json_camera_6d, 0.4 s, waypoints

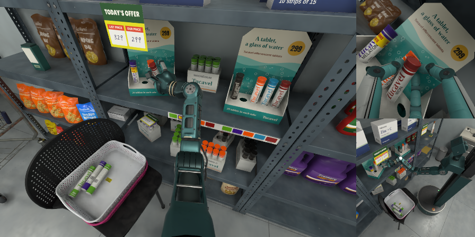R -96 -233 710, -39 -74 55, 88 -47 -1, 24, tips 0 -35 157, 13 7 152, -11 6 153. Base. Head 9 43. Camera 851, 0 -74 -68
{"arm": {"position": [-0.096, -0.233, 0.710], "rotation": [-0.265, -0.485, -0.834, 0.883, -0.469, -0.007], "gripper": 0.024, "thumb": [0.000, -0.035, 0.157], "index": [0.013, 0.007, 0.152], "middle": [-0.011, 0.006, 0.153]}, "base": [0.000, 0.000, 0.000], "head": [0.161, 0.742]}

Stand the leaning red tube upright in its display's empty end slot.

{"arm": {"position": [-0.081, -0.243, 0.715], "rotation": [-0.133, -0.599, -0.790, 0.920, -0.370, 0.126], "gripper": 0.009, "thumb": [0.000, -0.027, 0.156], "index": [0.011, 0.007, 0.151], "middle": [-0.005, 0.003, 0.149]}, "base": [0.000, 0.000, 0.000], "head": [0.160, 0.743]}
